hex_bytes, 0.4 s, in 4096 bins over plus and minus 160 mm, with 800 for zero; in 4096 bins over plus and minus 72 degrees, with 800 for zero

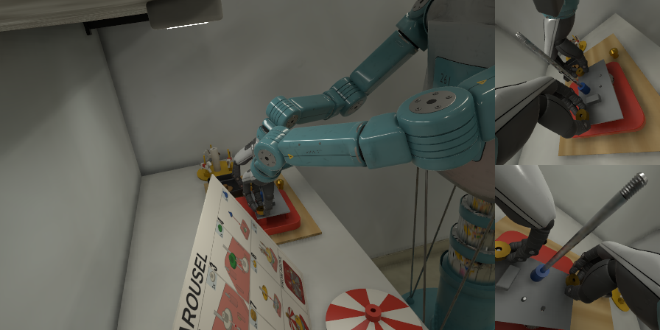R -48 459 815, 0 100 0, -99 0 12, 20, tips 14 28 124, 24 63 125, 6 63 125. L -24 458 693, 0 100 0, 57 -1 -82, 20, tips 15 -28 124, 24 -63 126, 6 -63 125. Base. Camera 1338, -6 44 90, 99 13 0

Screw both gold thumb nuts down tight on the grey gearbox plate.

8087F87F97FD7FE4A6B5A8037C58068008318017FF82A80380D7FD7FD7F78004A7ADB7FC84E8038017918028007AC804800800800
